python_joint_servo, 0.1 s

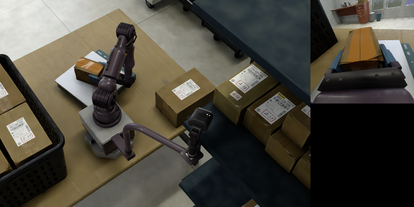R joints -33 59 -1 133 96 88 -12, 115 287 136, -46 88 -7, 89 46 0, 81. Camera -426 -961 1693, 34 47 -81, 80 -60 -2
arm.servo_j([-0.584, 1.021, -0.018, 2.326, 1.675, 1.532, -0.206])
arm.gripper.move(0.081)

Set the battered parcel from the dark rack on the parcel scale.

arm.gripper.move(0.094)
